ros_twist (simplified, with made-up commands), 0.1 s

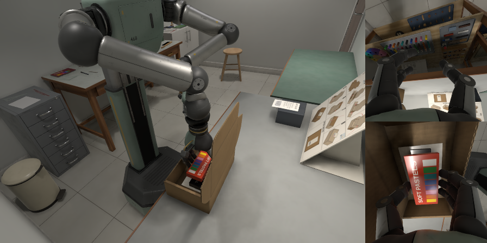R 584 -224 857, 1 0 -100, -99 -16 -1, 57, tips 0 -41 145, 23 33 147, 0 33 147, -23 33 147. L 333 104 788, 41 -5 -91, 21 98 4, 77, tips 0 38 145, 23 -27 147, 0 -57 147, -23 -37 147. Base. Camera 874 -616 1388, -55 61 -58, 78 62 -9

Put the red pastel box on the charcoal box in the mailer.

right_twist: {linear: {x: -0.063, y: -0.024, z: 0.135}, angular: {x: 0.00, y: 0.00, z: 0.00}}
right_gripper: {position: 0.061}
right_thumb: {thumb_x: 0.000, thumb_y: -0.023, thumb_z: 0.000}
right_index: {index_x: 0.000, index_y: 0.023, index_z: 0.000}
right_middle: {middle_x: 0.000, middle_y: 0.024, middle_z: 0.000}
right_ring: {ring_x: 0.000, ring_y: 0.024, ring_z: 0.000}
left_twist: {linear: {x: 0.131, y: -0.100, z: 0.147}, angular: {x: 0.15, y: 0.05, z: -0.62}}
left_gripper: {position: 0.059}
left_thumb: {thumb_x: 0.000, thumb_y: 0.000, thumb_z: 0.000}
left_index: {index_x: 0.000, index_y: 0.000, index_z: 0.000}
left_middle: {middle_x: 0.000, middle_y: 0.032, middle_z: 0.000}
left_ring: {ring_x: 0.000, ring_y: 0.000, ring_z: 0.000}
cmd_vel: {linear: {x: 0.000, y: 0.000}, angular: {z: 0.00}}
